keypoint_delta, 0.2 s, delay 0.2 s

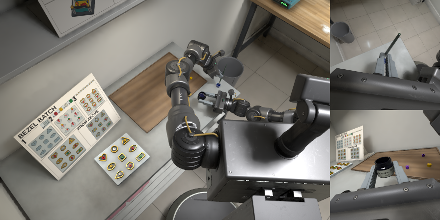R 243 1179 796, -96 0 30, 30 0 96, 42. L 352 1167 937, 63 77 8, 14 0 -99, 5. Base. Camera 1267, 4 86 52, 100 -4 0

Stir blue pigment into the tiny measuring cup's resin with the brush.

R498500499502500509497500492 L503500495499500505500500494 B500500500
